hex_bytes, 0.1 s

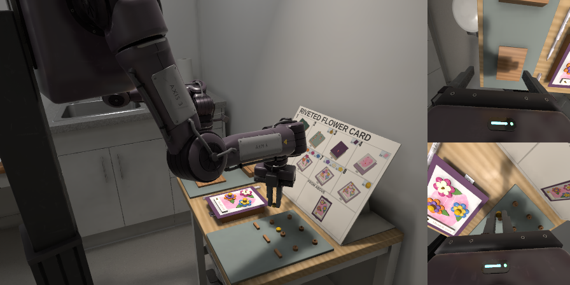R 151 506 750, 0 100 0, 91 0 -41, 13. L -57 480 1034, 0 100 0, 33 0 -94, 110. Base. Camera 567, -2 37 93, 100 6 0

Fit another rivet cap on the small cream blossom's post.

8846F37E58008018AAEBE800800800800800800000800800800
